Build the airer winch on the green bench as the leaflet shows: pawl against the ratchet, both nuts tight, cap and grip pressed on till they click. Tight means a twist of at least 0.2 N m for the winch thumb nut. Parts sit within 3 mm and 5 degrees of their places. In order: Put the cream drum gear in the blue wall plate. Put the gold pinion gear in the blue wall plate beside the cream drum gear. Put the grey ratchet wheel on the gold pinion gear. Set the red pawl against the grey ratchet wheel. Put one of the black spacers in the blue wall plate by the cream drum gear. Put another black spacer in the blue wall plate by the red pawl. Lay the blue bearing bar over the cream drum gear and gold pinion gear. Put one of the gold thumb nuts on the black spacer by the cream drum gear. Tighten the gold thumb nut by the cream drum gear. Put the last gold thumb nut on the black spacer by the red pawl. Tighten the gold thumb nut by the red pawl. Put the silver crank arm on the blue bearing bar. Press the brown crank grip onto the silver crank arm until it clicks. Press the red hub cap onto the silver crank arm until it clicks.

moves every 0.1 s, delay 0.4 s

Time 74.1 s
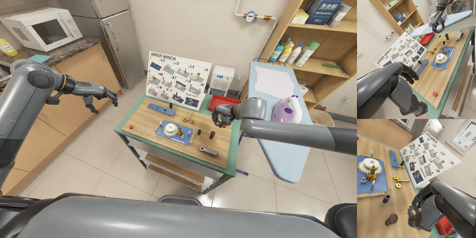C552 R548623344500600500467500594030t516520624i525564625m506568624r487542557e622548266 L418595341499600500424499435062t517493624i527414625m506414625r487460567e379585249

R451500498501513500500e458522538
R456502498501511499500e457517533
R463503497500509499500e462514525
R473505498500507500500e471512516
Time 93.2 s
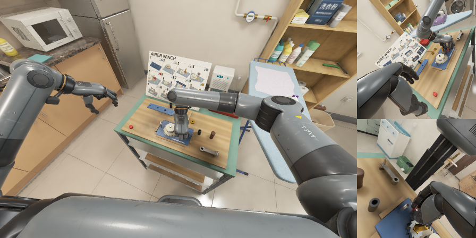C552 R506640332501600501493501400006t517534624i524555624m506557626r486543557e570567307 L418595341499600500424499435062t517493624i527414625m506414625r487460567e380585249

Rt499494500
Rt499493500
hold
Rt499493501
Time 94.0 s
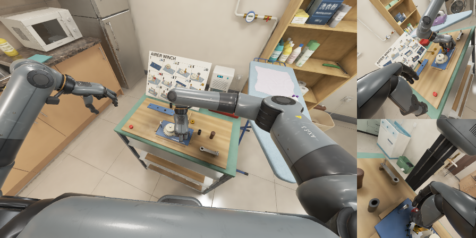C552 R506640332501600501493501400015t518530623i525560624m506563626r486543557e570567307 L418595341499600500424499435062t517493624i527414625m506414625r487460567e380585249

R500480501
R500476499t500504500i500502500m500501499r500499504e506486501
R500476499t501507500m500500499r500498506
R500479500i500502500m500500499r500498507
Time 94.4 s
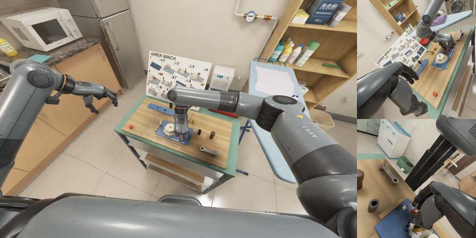C552 R506638332501600501493501400020t516525623i525560624m506563626r486543557e570566307 L418595341499600500424499435062t517493624i527414625m506414625r487460567e380585249

R500488500t501504500m500499499r500499505
Rr500499504
hold
hold
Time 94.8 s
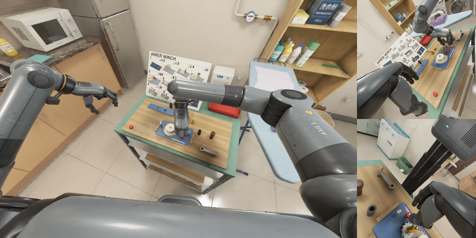C552 R506629332501600501493501400018t516528624i525562624m506563625r487541561e572562308 L418595341499600500424499435062t517493624i527414625m506414625r487460567e380585249

R500498501500520500500t500497500i500503500m500503500
R499496502500539501500t500496500i500505500m500505500e529499491
R499495503500547501500m500504500e536497487
R499496504500548501500e537497484
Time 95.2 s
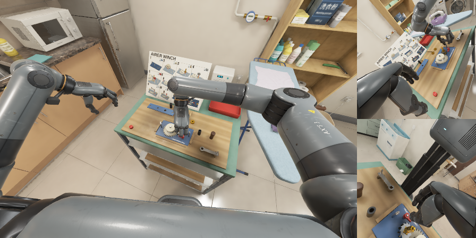C553 R506627332501600501493501400015t517531624i525562624m506563624r487540566e573561308 L418595341499600500424499435062t517493624i527414625m506414625r487460567e380585249

R498498504500548501500e535496483
R497498504500548501500e534495481
R496499505500549501500e531492481
R497499505500548501500e526487483
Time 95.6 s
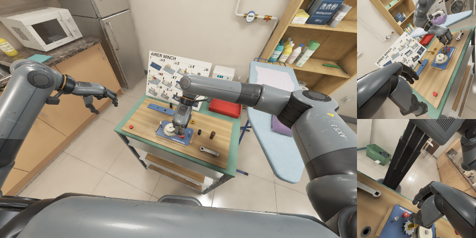C553 R505626333501600501450501413023t517527624i525566624m506567624r487540566e582560305 L418595341499600500424499435062t517493624i527414625m506414625r487460567e380585249

R498500505501545501500
R497500504501542501500e516502486
R495499503500542501500e515528482
R495499503501543501500e509540483
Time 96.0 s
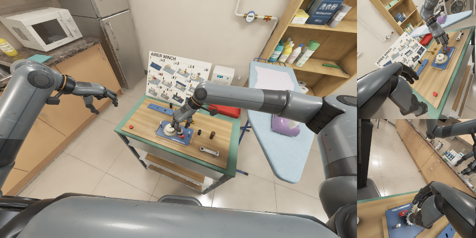C553 R504625336501600500403501476024t517527624i525567624m506567624r487540566e596558297 L418595341499600500424499435062t517493624i527414625m506414625r487460567e380585249

R496500504501544501500e500539488
R496500505501546501500e491537494
R496501506501548500500e483535500
R496502506502548500500e475532506
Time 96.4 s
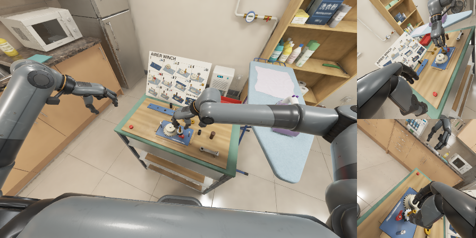C552 R503625337501600499408501539024t517527624i525567624m506567624r487540566e604559291 L418595341499600500424499435062t517493624i527414625m506414625r487460567e380585249

R496503505502548499500e468530510
R497504503501549499500e462527512
R498503501501538500500e469514512
R499502500501518499500
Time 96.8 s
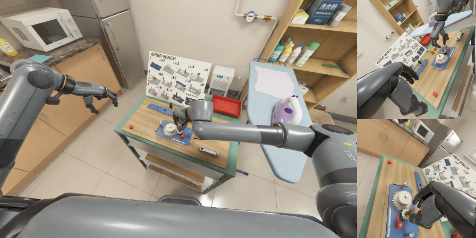C552 R501626339500600499446501584024t517527624i525567624m506567624r487540566e600575288 L418595341499600500424499435062t517493624i527414625m506414625r487460567e379585249

hold
R501500500
R501499500500500500500
R501501500
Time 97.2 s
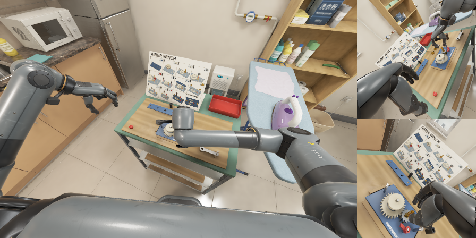C553 R501627341499600501512499599024t517527624i525567624m506567624r487540566e588585292 L418595341499600500424499435062t517493624i527414625m506414625r487460567e380585249

R501504501500501500500
R502509501
R501514501
R501515500
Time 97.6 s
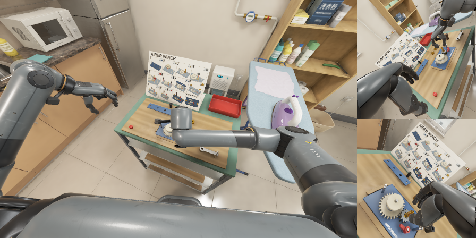C552 R501627341500600501513499599024t517527624i525567624m506567624r487540566e586585293 L418595341499600500424499435062t517493624i527414625m506414625r487460567e379585249

R500512500500500501500
R500509500
R500507500
R499504499
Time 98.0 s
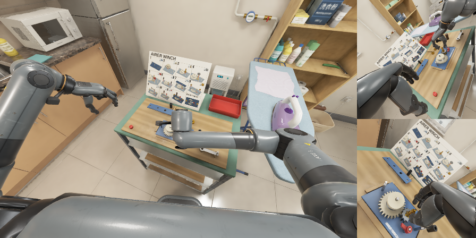C552 R501632341500600501513499599024t517527624i525567624m506567624r487540566e586586292 L418595341499600500424499435062t517493624i527414625m506414625r487460567e380585249

hold
R500500500
hold
hold
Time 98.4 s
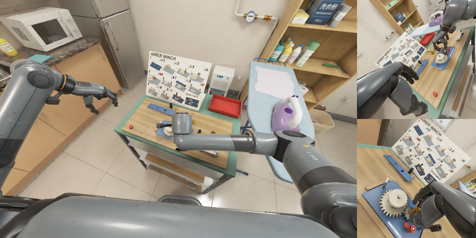C552 R501635341499600501513500599024t517527624i525567624m506567624r487540566e586588291 L418595341499600500424499435062t517493624i527414625m506414625r487460567e380585249

Rt500507500i500496500m500495500
hold
Ri500496500m500495500
Rt500505500i500496500m500495500
Rt500505500i500496500m500495500
Rt500500499i500496500m500495500
Rt500499499i500495500m500495500
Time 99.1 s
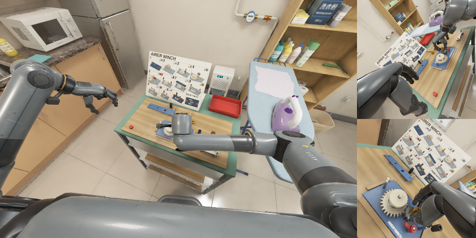C553 R501636341499600501513500599016t517531624i525564624m506563625r487540566e586588291 L418595341499600500424499435062t517493624i527414625m506414625r487460567e380585249

Ri500495500m500497500
Ri500495500m500501500
Ri500495500
Rt500502500i500499500m500497499
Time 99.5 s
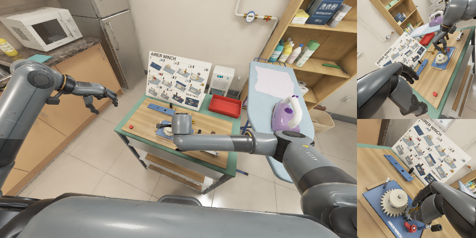C552 R501635341499600501513500599008t517535624i525560624m506558625r487540566e586588291 L418595341499600500424499435062t517493624i527414625m506414625r487460567e380585249

Rt501507498i500498498m500495498r500501499
Rt501506499i500499499r500500497
Rt501507498i500498499m500497499
Rm500497499r500500497
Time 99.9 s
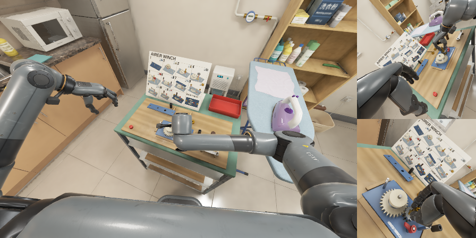C553 R501635341499600501513499599007t517533623i524556625m506557625r487540566e586588291 L418595341499600500424499435062t517493624i527414625m506414625r487460567e380585249

Rt500507498i500497499m500496499r500500497
Rm500495498r500500497
Ri500497499r500500497
Rt500507498r500500497
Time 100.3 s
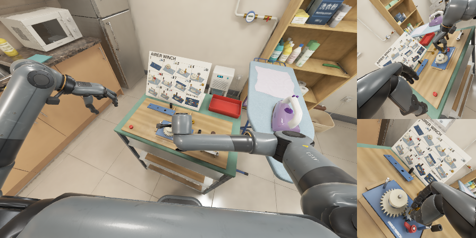C553 R501636341499600501513500599005t517534623i524555624m506555624r487540564e586588291 L418595341499600500424499435062t517493624i527414625m506414625r487460567e380585249

R500500500500503500500
R501499500500509500500
R500499500500510500500r500501499
R500500500500506500500e495500503
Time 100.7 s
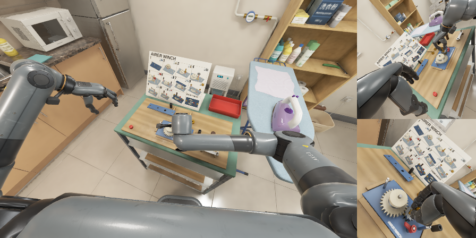C553 R501636341499600501513499599003t517535623i524554624m506555625r487540561e586588291 L418595341499600500424499435062t517493624i527414625m506414625r487460567e380585249

hold
Rr500501499
hold
Rt500503499i500499500m500498499
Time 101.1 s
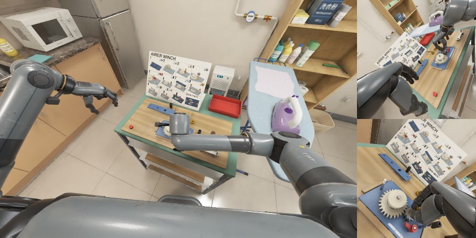C553 R501635341499600501523500597003t517535623i524553624m506555625r487540558e584590291 L418595341499600500424499435062t517493624i527414625m506414625r487460567e380585249

Rt500499500i500499500m500499500r500499501
Ri500501500m500501500
Rt500499500i500502500m500502500
Rt500498500i500503500m500503500
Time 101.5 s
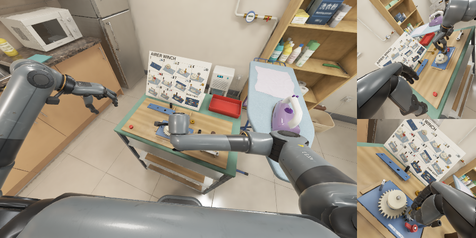C552 R501635341499600501524500597002t517535623i524553624m506555625r487542557e583589292 L418595341499600500424499435062t517493624i527414625m506414625r487460567e380585249

Rt500497500i500504500m500503500
Rt500491500i501511500m500511500r500500503
Rt500486500i502517501m500515500r500499505
Rt500483500i502520501m500518500r500499506
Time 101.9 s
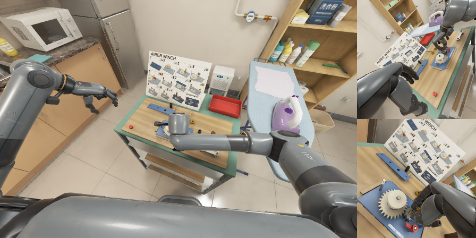C553 R501635341499600501524500597005t517533623i524554624m506556625r487541558e583589292 L418595341499600500424499435062t517493624i527414625m506414625r487460567e380585249

Rt499482500i502519500m500518500r500500505
Rt499482500i502518500m500518500r500500504
Rt500488500
Rt500495500r500500501
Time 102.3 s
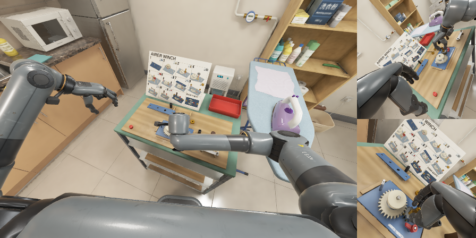C553 R501635341499600501524500597024t517525623i525565624m506566625r487540561e583589292 L418595341499600500424499435062t517493624i527414625m506414625r487460567e380585249

hold
hold
hold
R500497500
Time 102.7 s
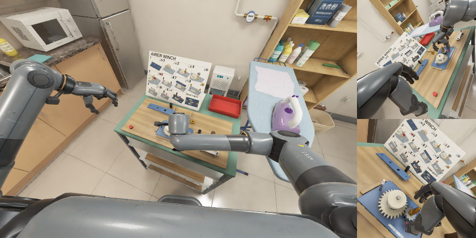C552 R501635341499600501524500597067t516504624i527588625m506588625r487540566e583589292 L418595341499600500424499435062t517493624i527414625m506414625r487460567e380585249

R500492500
R500486500
R501480500
R502481498505502498500
R503489495512504496500
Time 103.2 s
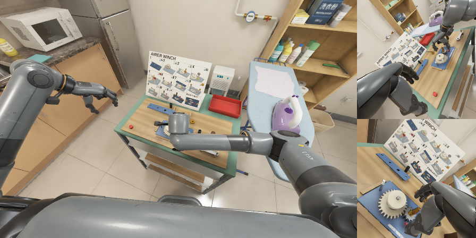C553 R501635341499600501524500597070t517503624i527589625m506590625r487540566e583589292 L418595341499600500424499435062t517493624i527414625m506414625r487460567e380585249

R504495492517505495500
R505497492518506494500
R505498492518506494500e493501503
R505498493517505493500e491500504
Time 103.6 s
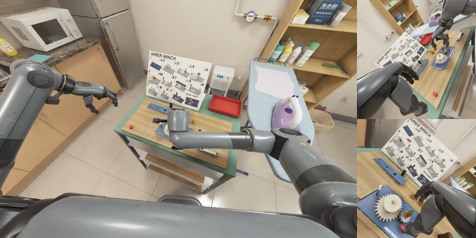C553 R502627341501600506526494596070t517503624i527589625m506590625r487540566e583587293 L418595341499600500424499435062t517493624i527414625m506414625r487460567e380585249

R504499495513504494500e492501502
R502500497e495501501
R501500499502501499500
hold
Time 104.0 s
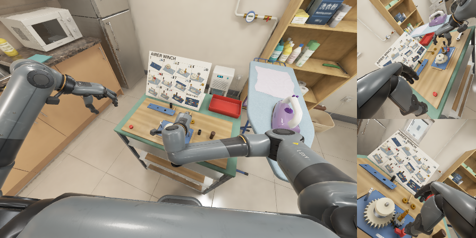C552 R504626339509595529532470590070t517503624i527589625m506590625r487540566e581588293 L418595341499600500424499435062t517493624i527414625m506414625r487460567e380585249

hold
R500510500
R500519500500500501500
R500521500
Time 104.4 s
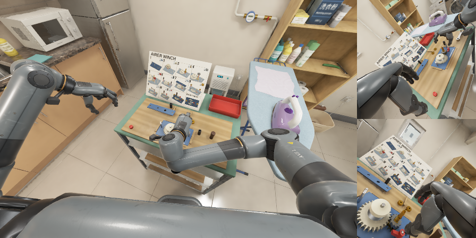C552 R505625338516590540533457584070t517503624i527589625m506590625r487540566e579589294 L418595341499600500424499435062t517493624i527414625m506414625r487460567e380585249

R500519500
R499516500
R500512500e498501500
R500508500
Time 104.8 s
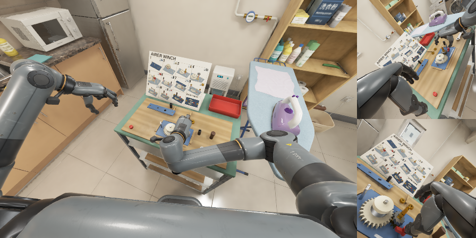C552 R505630338515590540534457584070t517503624i527589625m506590625r487540566e579590293 L418595341499600500424499435062t517493624i527414625m506414625r487460567e380585249

R500505500
R499503501
R497501503
R496500505
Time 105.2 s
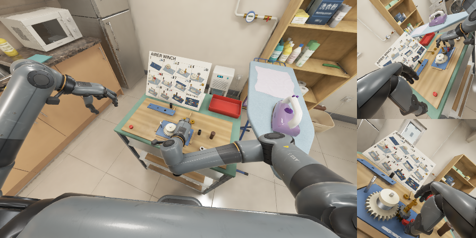C552 R505636338515590540534457584070t517503624i527589625m506590625r487540566e578592292 L418595341499600500424499435062t517493624i527414625m506414625r487460567e380585249

R497500505
R498499505
R499499505
R499500504
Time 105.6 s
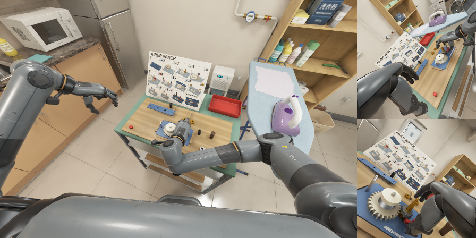C552 R504638339515590540534457584070t517503624i527589625m506590625r487540566e578592292 L418595341499600500424499435062t517493624i527414625m506414625r487460567e380585249

hold
R500500500
hold
R501500499
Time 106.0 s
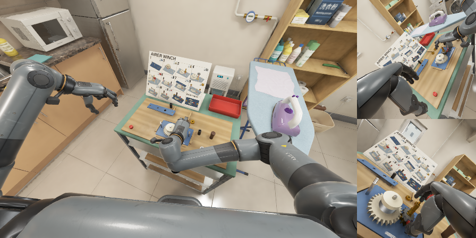C552 R503638341515590540534457584070t517503624i527589625m506590625r487540566e577592293 L418595341499600500424499435062t517493624i527414625m506414625r487460567e380585249

R502498496
R503496493
R502489494
R501481496
R501473498e503491506
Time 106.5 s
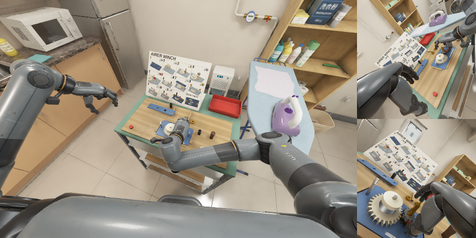C553 R503638341515590540534457584070t517503624i527589625m506590625r487540566e576592293 L418595341499600500424499435062t517493624i527414625m506414625r487460567e380585249

R501470500e502489507
R501480500
R500493500
hold
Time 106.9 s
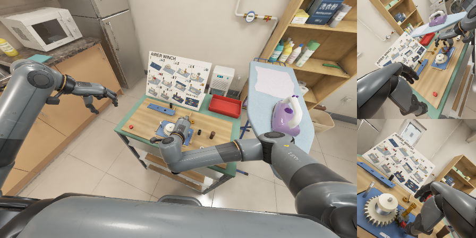C552 R504632339515590540534457584070t517503624i527589625m506590625r487540566e578592293 L418595341499600500424499435062t517493624i527414625m506414625r487460567e380585249

R500500500
R500500501t500503500i500498500m500497500 L499499500t500497500i500502500m500503500
R497500509498496501500t500509500i499492500m500492500 L494493500t500492500i499507500m500509500
R494500520496492501500t500512500i499489500m500488500 L487488501t500488500i499511500m500512500
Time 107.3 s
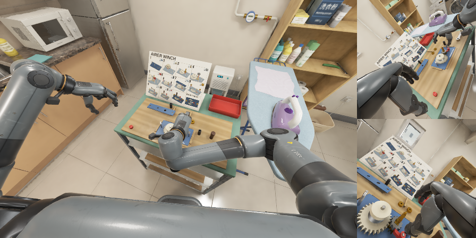C552 R504625339515590540534457584070t517503624i527589625m506590625r487540566e579589294 L418595341499600500424499435062t517493624i527414625m506414625r487460567e380585249

R492499530494489501500t500512500i499489500m500488500 L476489502t500499500i500500499m500501499
R490500537492486502500t500510500i499488500m500488500e508481508 L467494503t500492499i500503499m500503498r500500498
R486500545491482502500t500509500i499495500m500494500e507477510 L463500503t500498500i500504500m500503500r500500499
R485500552490480502500t500496500i500495500m500495500e503477511 L464504503t500497500i500505500r500500501
R484499554489479501500t500501499i500497499m500497499e496478512 L474509503i500500501m500499500r500500501
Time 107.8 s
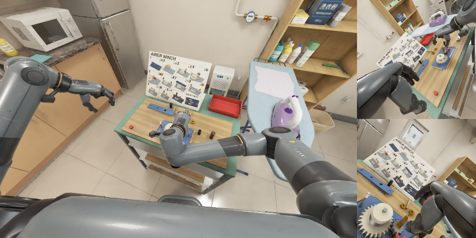C552 R503625343512592538529460587055t517511624i527582625m506583625r487540566e580587295 L415592341499600500424499435049t517486624i527420625m506421625r487460567e379584250

R483499555489478501500t500501500i500498500m500499500e488479514 L484512502t500491499i500503500m500503499r500500499
R483500555490478500500t500505500e480480515 L492509500t500499500i500502500m500501500r500500499
R484503553490479499500t500501500m500499500e471481516 Lt500496500i500504500m500504500
R486510544491482499500t500505499i500497499m500497499r500500499e466487513 Lt500503501i500501500m500500501r500500501
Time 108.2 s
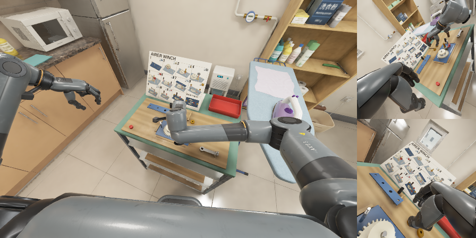C552 R497625361503596527507473596036t517520624i526573625m506572625r487540566e581578299 L401592342500600500424500435040t517482623i526424625m506425625r487460566e379583249

R489517534493484499500t500502500i500499500m500500499r500500501e466493509 Lt500502500i500499500m500499500
R493520521495487499500m500501500r500500501 Li500499500
R497519511497491499500
R500512504499495499500i500501500 Lt500501500
